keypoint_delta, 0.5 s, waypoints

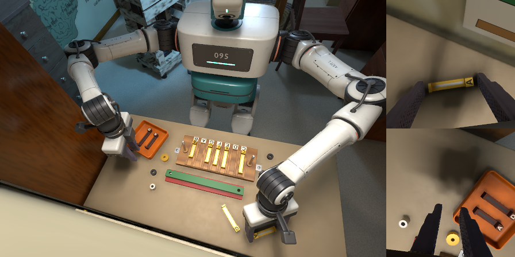R -256 627 288, 1 100 0, 6 0 100, 30. L 169 692 42, 8 95 -29, -96 0 -29, 89. Base. Camera 715, -6 85 52, 100 7 0

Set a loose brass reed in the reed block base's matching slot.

R500500500500500500500500500 L500500500553500516447500484
